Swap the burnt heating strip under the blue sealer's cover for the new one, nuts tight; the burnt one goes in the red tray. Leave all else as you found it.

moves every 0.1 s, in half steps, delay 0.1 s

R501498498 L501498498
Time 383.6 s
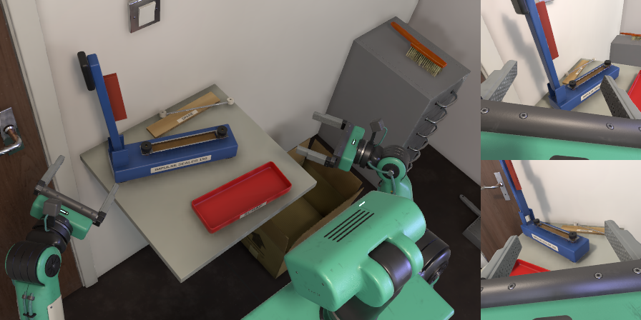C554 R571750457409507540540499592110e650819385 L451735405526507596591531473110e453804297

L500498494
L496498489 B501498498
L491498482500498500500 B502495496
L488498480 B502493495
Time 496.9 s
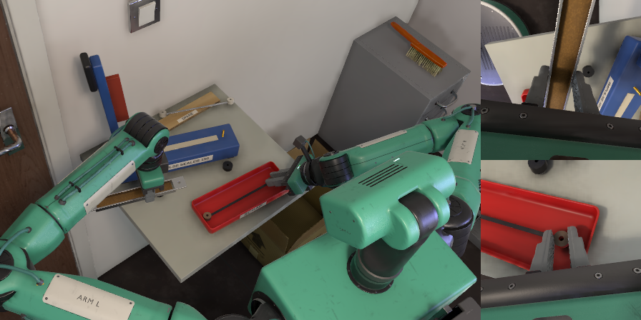C554 R558805456438573528547506588019e679745468 L479772419500600500463500593031e429721340

R502502497498502499500
hold
hold
R501498498500500500500
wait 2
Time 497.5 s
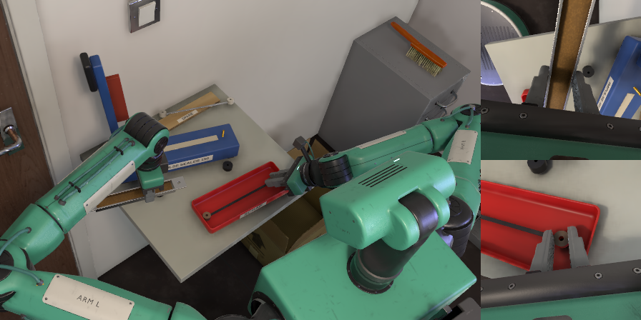C554 R558805456438573528547506588019e678745468 L479772419500600500463500593031e429722340

hold
R501498498500500500510
R501498498500500500507
hold
hold
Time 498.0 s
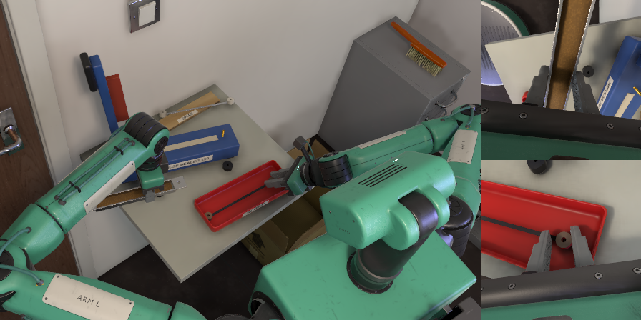C554 R558805456438573528547506588026e678745468 L479772419500600500463500593031e429722340

R499494497
R499480497
R497466508
R488456533
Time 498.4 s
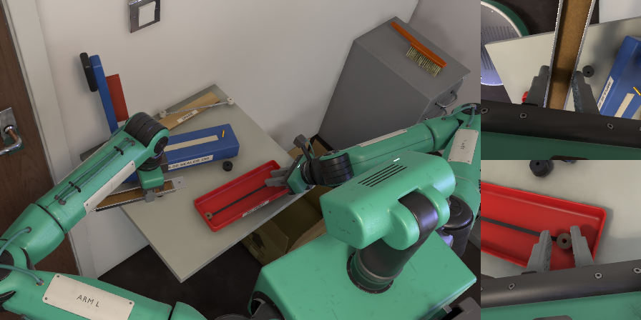C554 R557803456438573528547506588026e678744468 L479772419500600500463500593031e429721340

R476458558499502502500
R465476578498504503500e481478514
R460490589498506503503e472484517
R461494592499506504500e470490516
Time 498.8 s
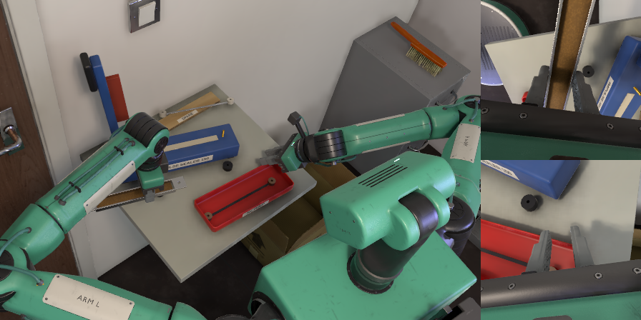C554 R551796471437572529549508587026e677739470 L479772419500600500463500593031e429722340

R461496592499504504500e467492517
R464496591499504504500
R462496590499506504500
R461496592499506504500
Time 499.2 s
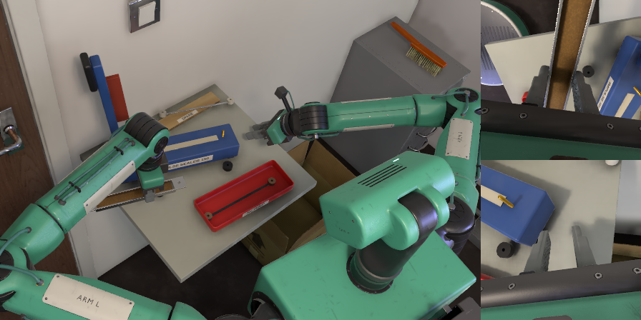C554 R542796492436571530552511585029e670737474 L479772419500600500463500593031e429722340

R461496592499506504500e452492518
R462496590
R463498588501504503500
R465500585499506504500
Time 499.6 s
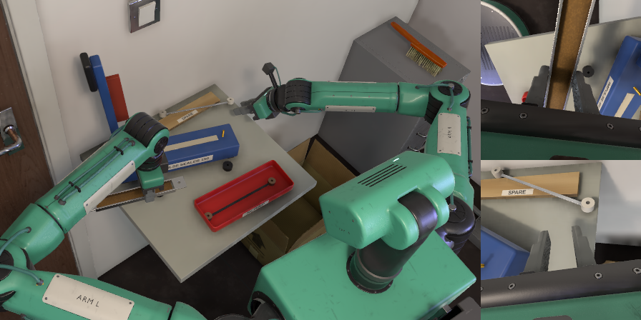C554 R533796513436569532555513583029e660736477 L479772419500600500463500593031e429722340

R471502572e449502512
R478504551e461498508
R487504530e469502506
hold
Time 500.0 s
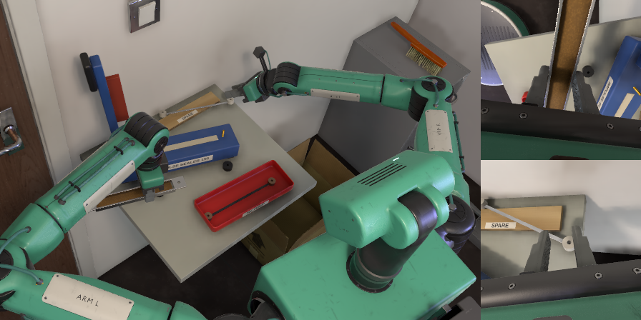C554 R527797527435569533556514582029e650736480 L479772419500600500463500593031e429721340

R502498501
hold
hold
R501510496
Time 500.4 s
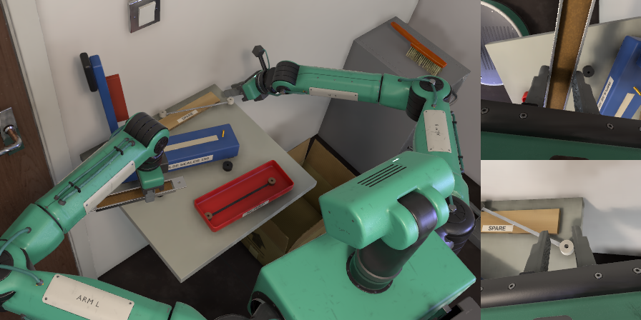C554 R527797528435569533556514581029e649736480 L479772419500600500463500593031e429722340

R501522496502500501500
R502524497
R504522498
R502518497
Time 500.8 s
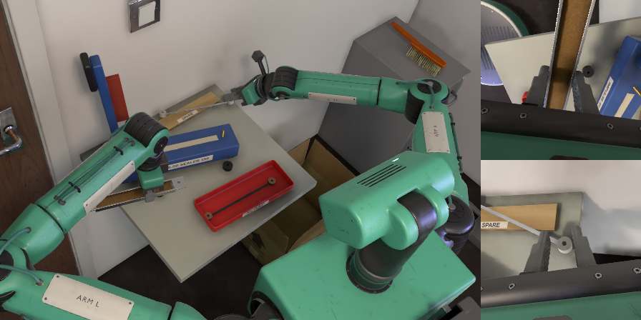C554 R527802528435568533556514582029e648739480 L479772419500600500463500593031e429722340

R501516496
hold
R501500498
R501498498502500501471
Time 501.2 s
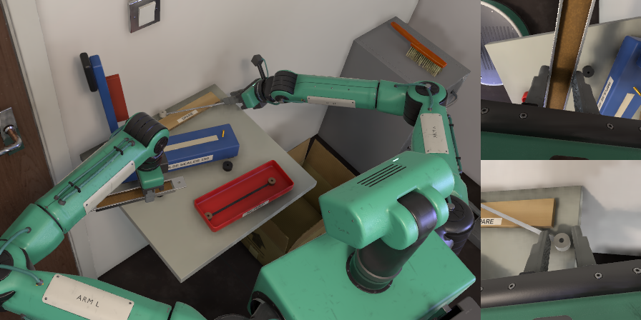C554 R527805528435568534556514582029e648741480 L479772419500600500463500593031e429722340

R501498498
hold
hold
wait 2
R499482497
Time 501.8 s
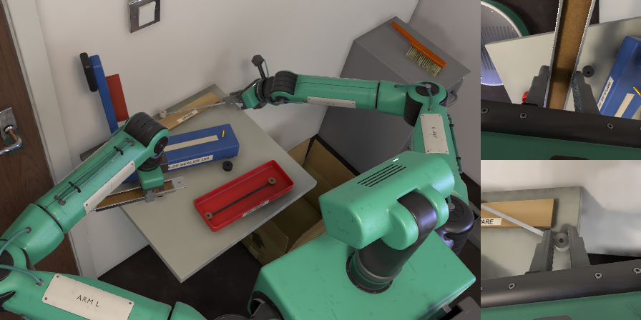C554 R527805528435568534556513582020e648741480 L479772419500600500463500593031e429722340

R501462496
R502438494e506468502
R501422488e509462501
R497414472502500501500e509464501
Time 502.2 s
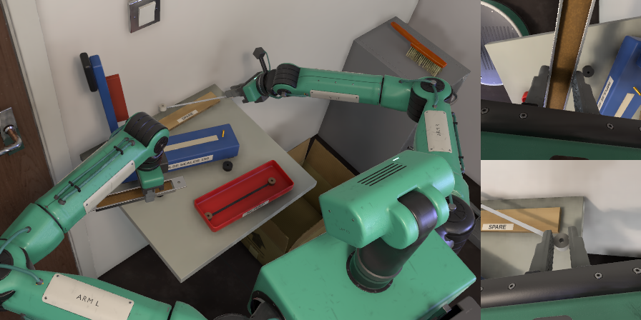C554 R527795527434567534556513582020e650737480 L479772419500600500463500593031e429721340

R493422452506500502500
R490448428509500504500
R488476410513500506500
R485496404516500506500
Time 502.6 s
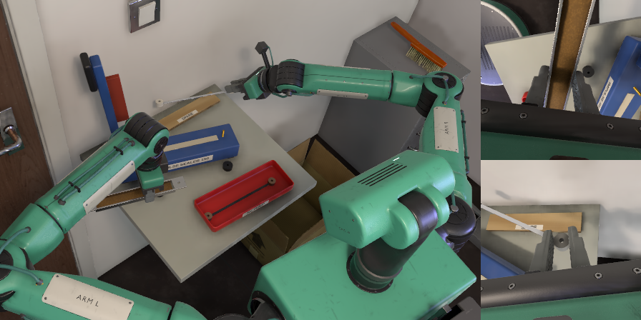C554 R526781515433564538556510582020e653731479 L479772419500600500463500593031e429721340

R483502402517498507500
R484504405516498506500e486534500
R485504413513498506500e483528501
R489504433511498505500
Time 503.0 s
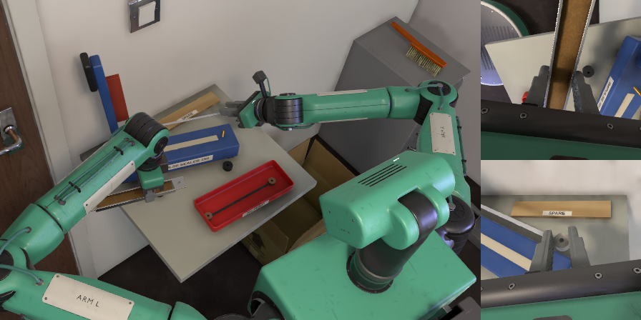C554 R522782494430556545555502583020e653738479 L479772419500600500463500593031e429721340

R494500458508498503500
R497500479
R500498493
hold
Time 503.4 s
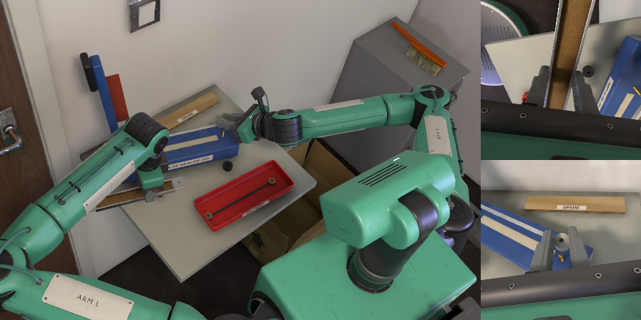C554 R521782486429553546554500584020e651742479 L479772419500600500463500593031e429721340

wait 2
R503502492
R506506487499500502500
R506506487
R504506486497502501500
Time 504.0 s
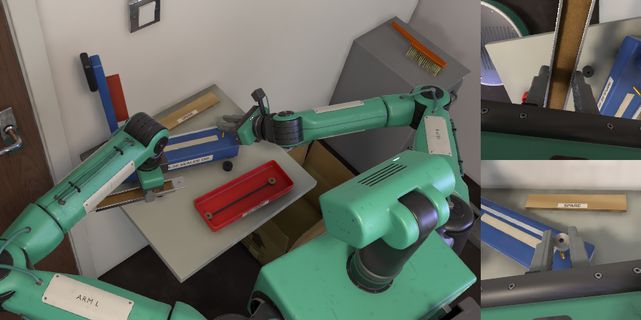C554 R521783485429553546554500584020e651743479 L479772419500600500463500593031e429721340

hold
R501500496500500500500
hold
hold
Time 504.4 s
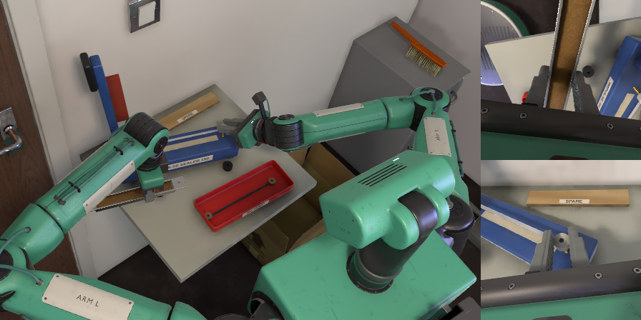C554 R522784483429553546555501584020e651744478 L479772419500600500463500593031e429721340

R503500499
R503504499
R503506499
R501506498
R501506498
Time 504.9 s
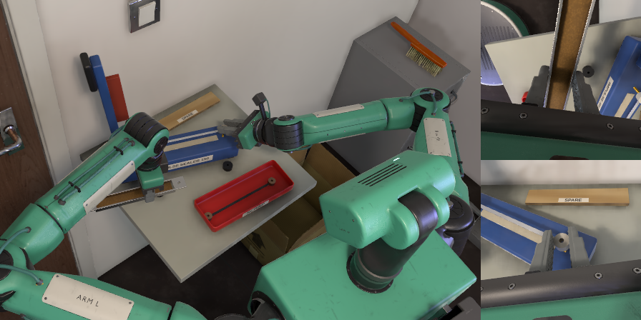C554 R522785483429553546555501584020e651745478 L479772419500600500463500593031e429721340

R501504498
R501502498
hold
hold
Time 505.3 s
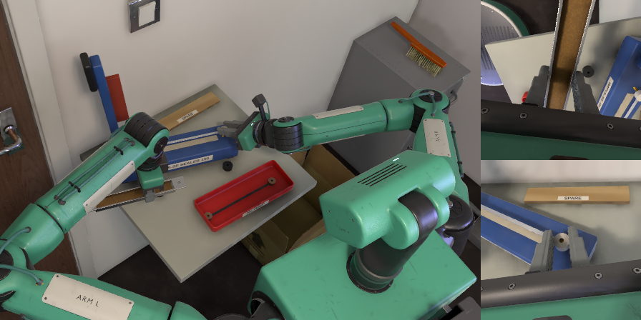C554 R522787483429553546555501584020e651746478 L479772419500600500463500593031e429721340

hold
R501506498
R501514498
R501516498e493504500
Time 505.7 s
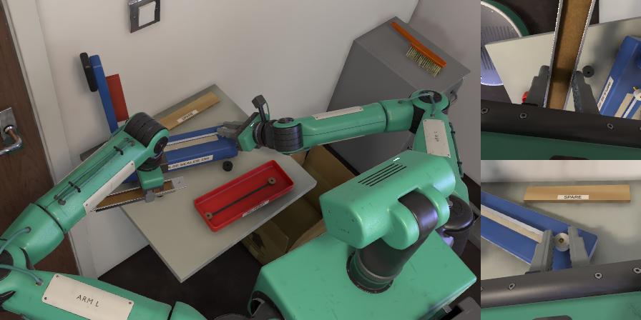C554 R522788483429553546555501584020e651746478 L479772419500600500463500593031e429721340

R501516498
R501512498
R501508498
R501504498
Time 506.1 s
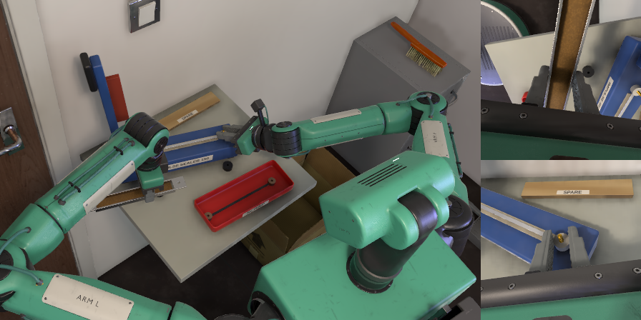C554 R522791483429553546555501584020e651748478 L479772419500600500463500593031e429721340

hold
hold
R501498498500500500511
hold
hold
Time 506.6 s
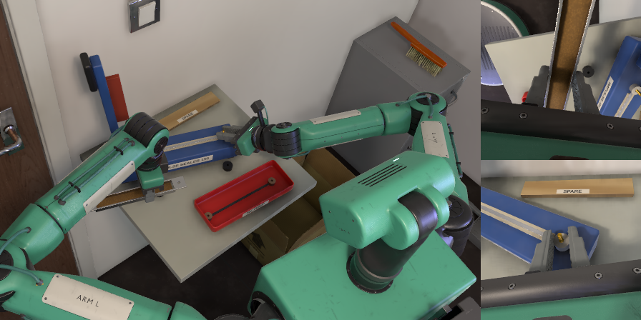C554 R522792483429553546555501584028e651748478 L479772419500600500463500593031e429721340

hold
R501490498
R501476498
R506460499501496498500 L508498506
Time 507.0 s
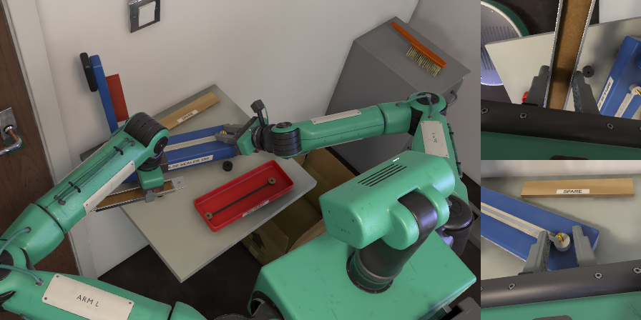C554 R522791483429553546555501584031e651748478 L479772419500600500463500593031e429721340

R511446498499488497500 L522498517
R520450499498478496503e533440501 L540498534
R530470498496468492500e548434496 L559498551
R535484497497462491504 L573498563
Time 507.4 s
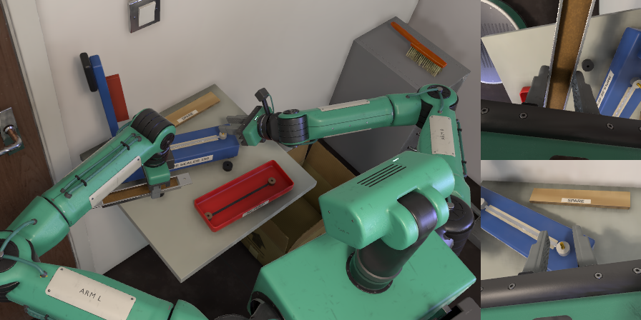C554 R524782483426555539547500588031e656739478 L483772423500600500463500593031e431721347

R538490497497458491500 L577500568
R538492497497460491500 L577500568e550496591
R535492497498462492500 L574500566e553492583
R534492496498462492503 L566500568
